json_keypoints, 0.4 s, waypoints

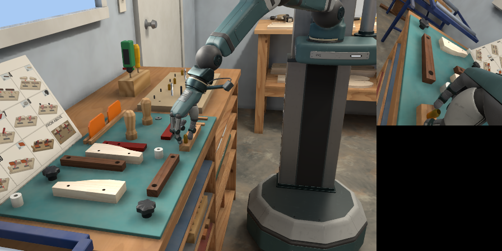R 688 -422 845, 0 0 -100, 82 -58 0, 11, tips 15 28 124, 15 66 126, 7 43 74. Base. Camera 1604 -181 1284, -89 -22 -39, -23 97 -3
{"arm": {"points": [687.5, -422.0, 964.6, 675.2, -412.9, 844.6, 700.6, -430.9, 844.7], "thumb": [15.1, 28.3, 124.2], "index": [15.2, 65.6, 125.6], "middle": [6.5, 43.3, 73.9]}, "base": [0.0, 0.0, 0.000]}

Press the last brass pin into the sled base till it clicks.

{"arm": {"points": [688.5, -421.2, 964.8, 679.8, -416.1, 844.8, 696.0, -427.8, 844.8], "thumb": [15.2, 35.8, 124.2], "index": [16.4, 54.6, 125.8], "middle": [6.5, 43.3, 74.0]}}
